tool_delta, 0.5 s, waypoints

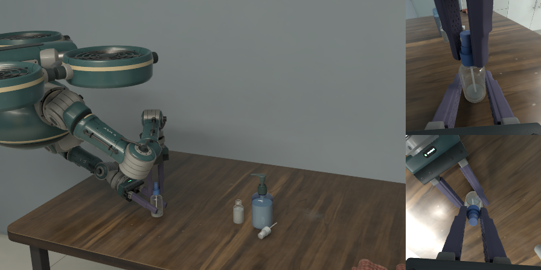R -162 701 1590, 0 100 0, 94 1 35, 22. L -156 757 1586, 78 34 -52, -55 0 -83, 36. Camera 1539, -1 31 95, 100 2 0

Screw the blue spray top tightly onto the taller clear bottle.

R500500500500500500511 L499501500500500500488
